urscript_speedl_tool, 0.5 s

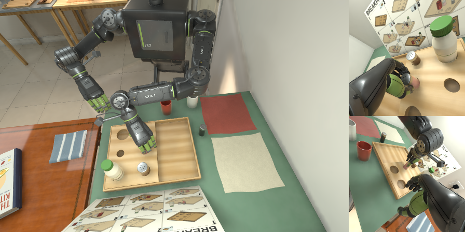R -339 542 466, 0 100 0, 67 0 -74, 62, tips 15 8 124, 21 86 126, 4 86 125, -12 86 122, -27 85 110. L -158 624 286, 0 100 0, -59 0 80, 30, tips 15 -25 124, 21 -69 126, 4 -69 125, -12 -64 122, -27 -86 110. Base. Camera 1465, -2 82 58, 100 3 0

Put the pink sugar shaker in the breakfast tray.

speedl(in_tool([0.000, 0.000, 0.000, 0.00, 0.00, 0.00]), a=5) # right
rq_move(89) # right
set_thumb([0.000, 0.000, 0.000]) # right
set_index([0.000, 0.000, 0.000]) # right
set_middle([0.000, 0.000, 0.000]) # right
set_ring([0.000, 0.000, 0.000]) # right
set_little([0.000, 0.000, 0.000]) # right
speedl(in_tool([-0.001, 0.000, 0.025, 0.00, 0.00, 0.00]), a=5) # left
rq_move(216) # left
set_thumb([0.000, 0.000, 0.000]) # left
set_index([0.000, 0.003, -0.002]) # left
set_middle([0.000, 0.000, 0.000]) # left
set_ring([0.000, 0.000, 0.000]) # left
set_little([0.000, 0.000, 0.000]) # left
set_base([0.000, 0.000, 0.000])
